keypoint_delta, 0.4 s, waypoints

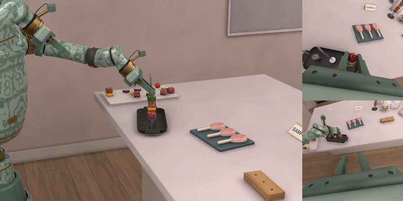R -293 343 1559, 66 70 27, 38 -1 -92, 34. L -3 566 1826, 71 70 2, 3 0 -100, 26. Base. Camera 734, 0 32 95, 100 1 0

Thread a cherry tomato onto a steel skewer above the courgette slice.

R500500500 L500500501501499483500499517
